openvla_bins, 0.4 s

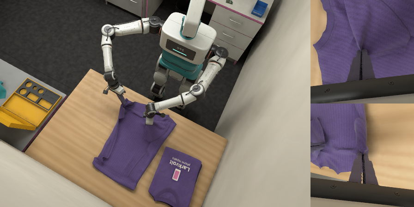R -227 -9 1692, 25 63 74, -72 -39 58, 4. L -46 132 1701, -7 39 92, -6 92 -39, 2. Base. Camera 2456, 8 -41 -91

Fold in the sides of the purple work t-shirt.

128 128 128 128 128 128 10 108 126 137 124 125 122 0 128 128 128
